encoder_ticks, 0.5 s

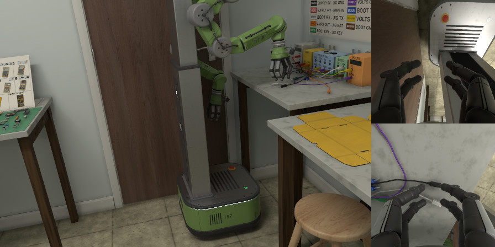R joints -5 -57 73 92 123 134 -69, 333 -204 898, 4 -12 -99, -93 -38 0, 30, tips 18 -23 147, 18 23 147, -18 23 147, -18 -23 147. L joints -9 -37 -6 98 159 82 -106, 55 192 600, -25 0 -97, 0 -100 0, 50, tips 18 33 146, 18 -33 146, -18 -33 146, -18 33 146. Torso joints 744. Base. Camera -407 -1714 1305, 14 93 -35, 98 -19 -10
1988,1399,2884,3089,3446,3577,1265,30,18,-23,147,18,23,147,-18,23,147,-18,-23,147,1947,1626,1977,3163,3857,2977,848,50,18,33,146,18,-33,146,-18,-33,146,-18,33,146,744,0,0,2048

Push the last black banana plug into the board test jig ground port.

2095,1436,2913,3009,3533,3565,586,30,18,-22,147,18,23,147,-18,23,147,-18,-23,147,1947,1632,1974,3156,3859,2970,850,50,18,33,146,18,-33,147,-18,-33,147,-18,33,147,747,0,0,2048
